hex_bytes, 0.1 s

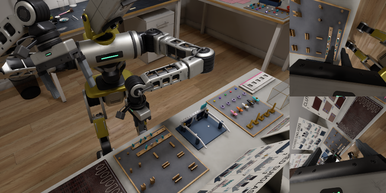R -217 366 459, 30 90 -32, -94 34 6, 110. L -57 670 576, 0 100 0, -57 0 82, 20. Base. Camera 799, -3 66 75, 100 5 0

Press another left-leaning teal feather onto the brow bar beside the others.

8008008008008008000008188098A8800800800D0B800800800
